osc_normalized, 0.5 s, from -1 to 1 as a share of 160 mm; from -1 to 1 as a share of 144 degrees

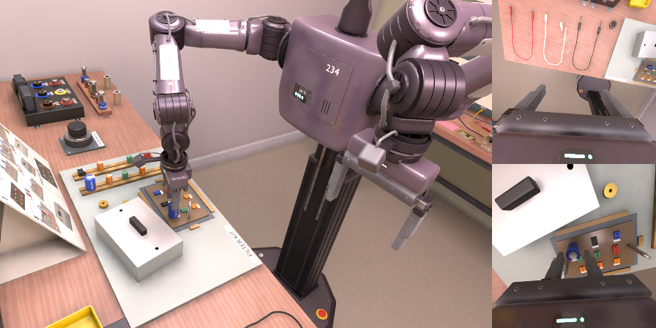R 448 -150 84, 0 0 -100, -30 -95 0, 38. L 432 342 429, 0 0 -100, 0 -100 0, 110. Base. Camera 870 486 789, -59 -55 -59, -74 65 14

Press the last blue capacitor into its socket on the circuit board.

[0.282, -0.469, 0.134, 0.000, -0.001, 0.026, 0.16, 0.000, 0.000, 0.000, 0.000, 0.000, 0.000, -1.00, 0.000, 0.000, 0.000]
